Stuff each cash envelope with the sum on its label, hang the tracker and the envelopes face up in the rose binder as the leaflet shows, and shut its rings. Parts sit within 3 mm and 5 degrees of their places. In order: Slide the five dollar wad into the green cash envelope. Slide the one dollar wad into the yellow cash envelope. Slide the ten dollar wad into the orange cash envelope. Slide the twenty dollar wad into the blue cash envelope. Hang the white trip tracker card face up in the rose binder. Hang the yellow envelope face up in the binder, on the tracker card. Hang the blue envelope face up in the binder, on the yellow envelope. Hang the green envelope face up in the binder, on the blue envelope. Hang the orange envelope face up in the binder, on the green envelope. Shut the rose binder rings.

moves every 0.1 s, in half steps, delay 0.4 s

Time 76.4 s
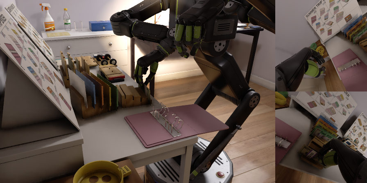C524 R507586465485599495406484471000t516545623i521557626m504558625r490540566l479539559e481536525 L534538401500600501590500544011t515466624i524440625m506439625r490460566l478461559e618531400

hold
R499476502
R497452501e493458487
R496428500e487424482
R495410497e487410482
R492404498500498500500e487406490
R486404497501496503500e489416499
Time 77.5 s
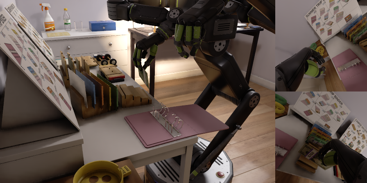C524 R505564464484599495406484470000t516546622i521558626m504558625r490540566l479539559e477513522 L534538401500600501590499544011t515466624i524440625m506439625r490460566l478461559e618531400

R416476469500484512500e489452533
R413484467499484511500
R412492469498482512500
R414496470499482513500
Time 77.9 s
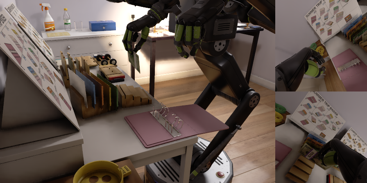C524 R493551459479598494410478463000t516546622i521558626m504558625r490540566l479539559e474496529 L534538401500600501590499544011t515466624i524440625m506439625r490460566l478461559e618531400

R420498471500484512500
R431500475499488511500
R450500483498490508500
R469500490499492506500
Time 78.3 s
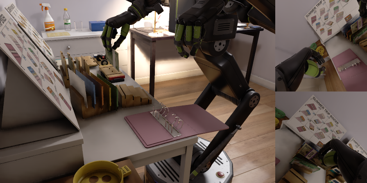C524 R473548452472596491417471452000t516546622i521558626m504558625r490540566l479539559e471493535 L534538401500600501590500544011t515466624i524440625m506439625r490460566l478461559e618531400

R486500497
hold
hold
R501498503
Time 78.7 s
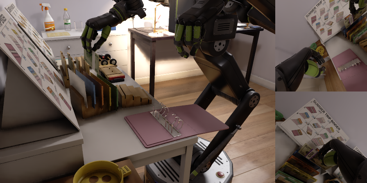C524 R460548446467594489424466445000t516546622i521558626m504558625r490540566l479539559e470494537 L534538401500600501590500544011t515466624i524440625m506439625r490460566l478461559e618531400

hold
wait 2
R501512503500498504500
R502524501498496508500
R500526500498496508500
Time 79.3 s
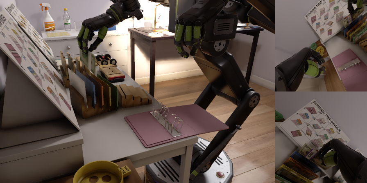C524 R459548446466593488425465444000t516546622i521558626m504558625r490540566l479539559e469494537 L534538401500600501590499544011t515466624i524440625m506439625r490460566l478461559e618531400

R497518501
R494510499
R491504495
R491502495
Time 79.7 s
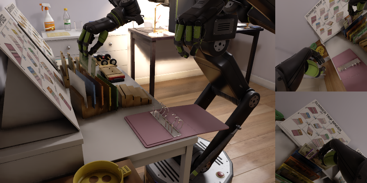C524 R458552445462592487427461443000t516546622i521558626m504558625r490540566l479539559e469496537 L534538401500600501590499544011t515466624i524440625m506439625r490460566l478461559e618531400

R492502498
R496506500501500498500
R498510499502500497500
R501512498502500497500
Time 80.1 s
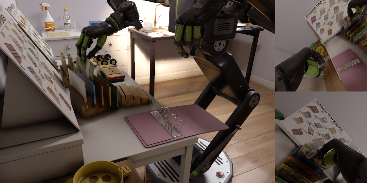C524 R456554444462591487428461443000t516546622i521558626m504558625r490540566l479539559e469498536 L534538401500600501590500544011t515466624i524440625m506439625r490460566l478461559e618531400

R503514499500500496500
R501520503498500495500
R496524507496500491500
R492526510495500488500
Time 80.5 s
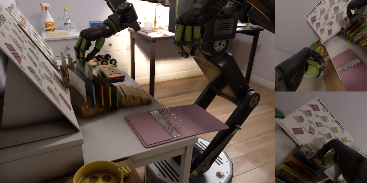C524 R456557443463592488427463442000t516546622i521558626m504558625r490540566l479539559e470499535 L534538401500600501590500544011t515466624i524440625m506439625r490460566l478461559e618531400

R493526508495500488500
R495524504494500490500
R495518504495500493500
R498510503
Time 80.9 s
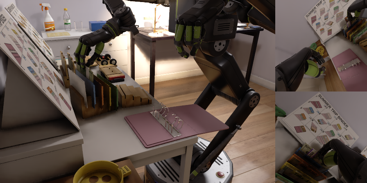C524 R455562444470594486425467443000t516546622i521558626m504558625r490540566l479539559e469503537 L534538401500600501590499544011t515466624i524440625m506439625r490460566l478461559e618531400

hold
hold
Rt499501500i500494498m500499500
R501500503t499500500i500498499m500499500
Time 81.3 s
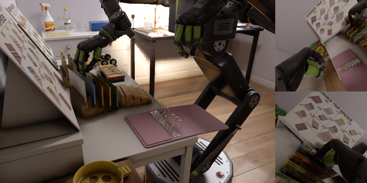C524 R454567444475595483423470444000t516546622i521558626m504558625r490540566l479539559e468506539 L534538401500600501590500544011t515466624i524440625m506439625r490460566l478461559e618531400

Rt500499500i500501500m500501500
R503494504t500498499i499504500m500503499
R503476504501500498500m500504499
R501454507m500503500 L497498505
R499428513t500495501i501500500m501500500 L479500513499500502500
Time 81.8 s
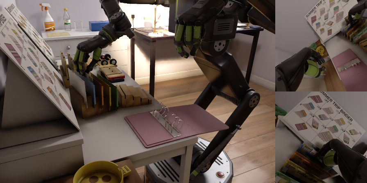C524 R454567444475595483423470444000t516544623i521558626m504558626r490540566l479539559e468506538 L534538401500600501590499544011t515466624i524440625m506439625r490460566l478461559e618531400

R500414521501502498500t499493502i502499500 L461500521498498503500
R501430523t499493502i503499500m502499500 L460500523497498505500
R501456523501502498500t499494501 L469502519497498505500e496452491
R500468521 L471502516498498503500e474496490
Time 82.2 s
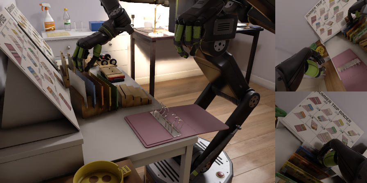C524 R455561445476596484423471444004t516543622i520561626m504562625r490540566l479539559e467500541 L533538401500600501590500544011t515466624i524440625m506439625r490460566l478461559e617528399

R499468518501502498500 L471500516498498503500e453536490
R499468518 L468500516
R500466532502502497500 L461504521498498503500
R499462564502504492500 L441506531496498507500
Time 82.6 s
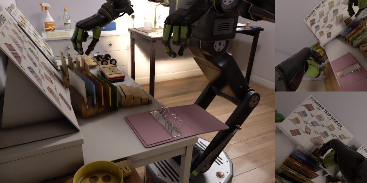C524 R455548449477596485422472445010t515535624i523560626m506561625r490540566l479539559e467493545 L525539405498600499589503545011t515466624i524440625m506439625r490460566l478461559e615519396

R499462589503506490500 L424506542496498507500
R496474601506508490500 L416506547494496506500
R495484603506510490500 L416508545493496508500
R497490604506510490500 L417510543495496509500
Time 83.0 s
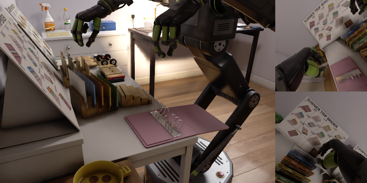C524 R454541455479597486420475445012t515534624i523560626m506561625r490540566l479539559e466489553 L516540408495600498588506546011t515466624i524440625m506439625r490460566l478461559e600530395

R500496603507508488500 L419512542495496509500
R498500602507508488500 L419512542495496509500
R497504604506508490500 L418512544495498509500
R497506604508508490500 L417514543495498509500
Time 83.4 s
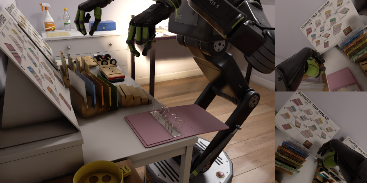C524 R453536477485598490415482450012t515534624i523560626m506561625r490540566l479539559e465486572 L497542418490599494587512548011t515466624i524440625m506439625r490460566l478461559e576538398

R497510599507508488500 L418516541495496509500
R498516590506508490500 L420518540495496509500
R499520575505506491500 L420520540495496509500
R501520551505504496500 L420524540495496509500
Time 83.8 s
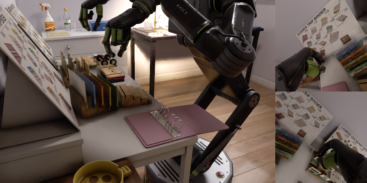C524 R453537499493600495411491455012t515534624i523560626m506561625r490540566l479539559e468488592 L478545427485598490585518550011t515466624i524440625m506439625r490460566l478461559e558542406

R501514528504504497500 L425528536495498509500
R500506512 L435532530495498509500
L452534521
L473530512500498504500
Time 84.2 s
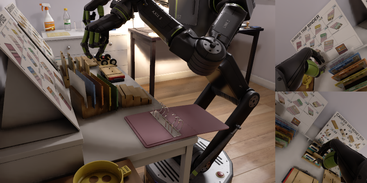C524 R452541518500600499409499459012t515534624i523560626m506561625r490540566l479539559e473493606 L460550436480597486582525551011t515466624i524440625m506439625r490460566l478461559e544544416

R504496497 L491522504
L500510500
hold
hold
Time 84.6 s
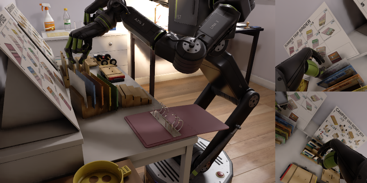C524 R452542520500600500408501461012t515534624i523560626m506561625r490540566l479539559e473493607 L446557442476596483580529552011t515466624i524440625m506439625r490460566l478461559e538546423

hold
hold
hold
hold
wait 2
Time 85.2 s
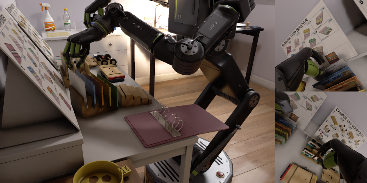C524 R452542520500600500408501461012t515534624i523560626m506561625r490540566l479539559e473493607 L446559442475595483580530552011t515466624i524440625m506439625r490460566l478461559e538547424

R504498497 L503498495
hold
R504498497
hold
L503498499
hold
L505508496500502500500
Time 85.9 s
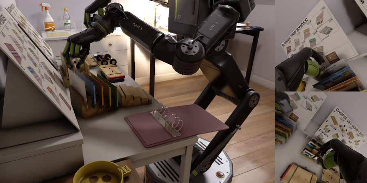C524 R452542520500600501408501461012t515534624i523560626m506561625r490540566l479539559e473493607 L446559442475595483580530552011t515466624i524440625m506439625r490460566l478461559e539547424

L507522492
L507532492503502499500
L503538495
L501532498
L503522499
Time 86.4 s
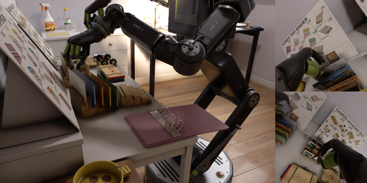C524 R452542520500600500408501461012t515534624i523560626m506561625r490540566l479539559e473493607 L446562441475595483580530551011t515466624i524440625m506439625r490460566l478461559e540548423

L504512500
hold
hold
Lt500499501i498503500m499504501
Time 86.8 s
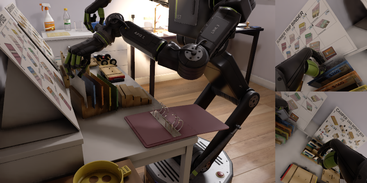C524 R452542520500600501408501461012t515534624i523560626m506561625r490540566l479539559e473493607 L446569440475596485581529551011t515466624i524440625m506439625r490460566l478461559e543552423

Lt501492499m499504500
Li498503500m499504500
Li499504500m499502500
Lt500497499i499504499
Lt500498500i499505499m499501500
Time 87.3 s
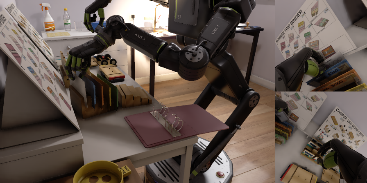C524 R452542520500600500408501461012t515534624i523560626m506561625r490540566l479539559e473493607 L446569440475596484581529551007t515464624i522442625m506442626r490460566l478461559e543552423

Lt500496499i499506498
Li500507497
Li500507497
Li500507497
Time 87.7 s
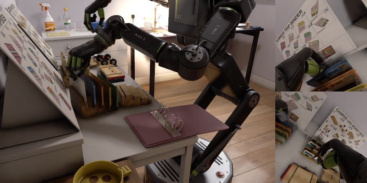C524 R452542520500600500408501461012t515534624i523560626m506561625r490540566l479539559e473493607 L446570440475596484581529551000t516459623i521445625m505444626r490460566l478461559e543552423

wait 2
Lt502487496
Lt502486495i499506498
Lt502485494
Lt502484493i499506498
Lt502483492i499507497m499501499
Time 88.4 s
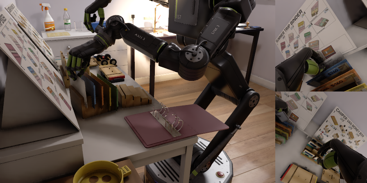C524 R452542520500600500408501461012t515534624i523560626m506561625r490540566l479539559e473493607 L446569440475596484581529552000t516458623i521447625m504444625r490460566l478461559e543552423

Lm499502499
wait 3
L501474498
L502446497500500500500
L503420495502502497500
L509408489504502493500
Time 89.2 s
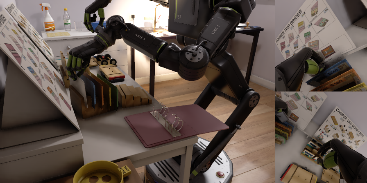C524 R452542520500600500408501461012t515534624i523560626m506561625r490540566l479539559e473493607 L446570441476596485581529551000t516455622i520444625m503443626r490460566l478461559e543552423

L521410479508502486500
L535424467512504479500
L548452456515506474500e507458467
L558478450518508471500
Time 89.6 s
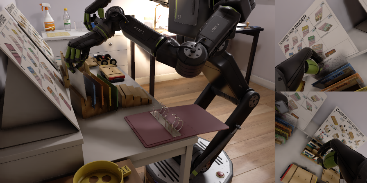C524 R452542520500600501408501461012t515534624i523560626m506561625r490540566l479539559e473493607 L447557440477596486582527551000t516454622i520444625m503443626r490460566l478461559e539545422

L562496446519506470500
L561506447518506469500
L560512449517508470500e527486472
L559518453517508470500e534476464
